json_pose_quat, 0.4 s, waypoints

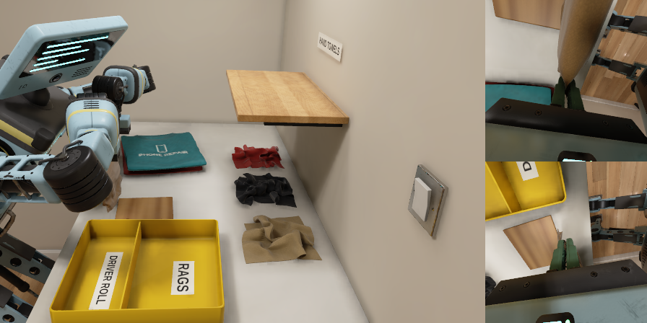R 324 -125 128, -1 0 -100, -100 0 1, 4. L 324 97 119, 0 0 -100, -100 0 0, 7. Base. Camera 562 -1191 661, 12 91 -40, 99 -11 5
{"right": {"position": [0.324, -0.125, 0.128], "rotation": [0.001, 0.708, -0.706, -0.004], "gripper": 0.004}, "left": {"position": [0.324, 0.097, 0.119], "rotation": [0.003, -0.708, 0.707, 0.000], "gripper": 0.007}, "base": [0.000, 0.000, 0.000]}

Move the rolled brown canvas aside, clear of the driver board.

{"right": {"position": [0.304, -0.126, 0.127], "rotation": [0.002, 0.708, -0.706, -0.004], "gripper": 0.002}, "left": {"position": [0.304, 0.098, 0.118], "rotation": [0.003, -0.708, 0.707, 0.001], "gripper": 0.005}}
